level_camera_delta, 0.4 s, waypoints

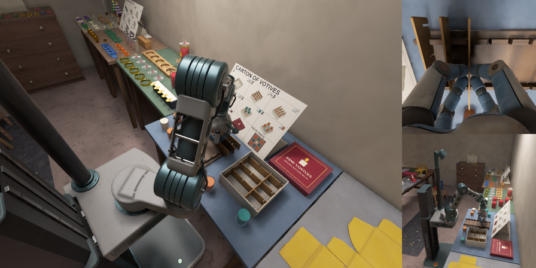R 97 637 565, 0 100 0, -99 0 15, 9, tips 0 -13 158, 14 0 158, 0 15 157, -15 0 157. Base. Camera 694, 3 73 68, 100 -4 0

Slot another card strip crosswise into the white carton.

R500500500500500500491t500510495i486500493m500488494r512500494 B500500500
